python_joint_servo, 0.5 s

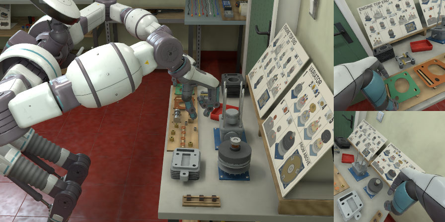R joints -5 106 61 101 102 -68 6, 720 -445 287, 0 0 -100, 94 34 0, 8, tips 21 38 153, 23 79 154, 9 54 93. L joints 137 78 -107 126 64 -51 63, 668 297 27, 0 -24 -97, -100 -1 0, 51, tips 22 -9 154, 21 -107 155, 9 -54 93. Torso joints 274. Base. Camera 686 -1513 896, -5 87 -49, 100 5 -1
right.servo_j([-0.096, 1.857, 1.071, 1.766, 1.778, -1.192, 0.112])
right.gripper.move(0.008)
right.move_thumb(0.021, 0.038, 0.153)
right.move_index(0.023, 0.079, 0.154)
right.move_middle(0.009, 0.054, 0.093)
left.servo_j([2.395, 1.363, -1.866, 2.205, 1.113, -0.894, 1.098])
left.gripper.move(0.051)
left.move_thumb(0.022, -0.009, 0.154)
left.move_index(0.021, -0.107, 0.155)
left.move_middle(0.009, -0.054, 0.093)
torso.move(0.274)
base.move(0.000, 0.000, 0.000)

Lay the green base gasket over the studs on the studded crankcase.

left.servo_j([2.394, 1.363, -1.866, 2.206, 1.109, -0.893, 1.101])
left.gripper.move(0.043)
left.move_thumb(0.022, -0.015, 0.153)
left.move_index(0.022, -0.104, 0.155)
left.move_middle(0.009, -0.055, 0.092)
